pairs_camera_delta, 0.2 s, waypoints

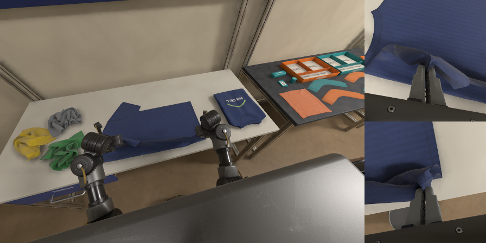R 124 88 802, -3 47 88, 96 -21 15, 4. L -352 111 705, -13 14 98, 96 -22 15, 4. Base. Head -14 54. Camera 1601, 0 -58 -81

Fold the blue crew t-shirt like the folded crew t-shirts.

R: position x=+6 y=+18 z=-14 rotation rx=+3.5 ry=-0.8 rz=+0.6 grip=-4 | L: position x=+11 y=+21 z=-33 rotation rx=+5.5 ry=-1.3 rz=+0.9 grip=-3 | base forward=-1 left=+0 turn_left=+0.0
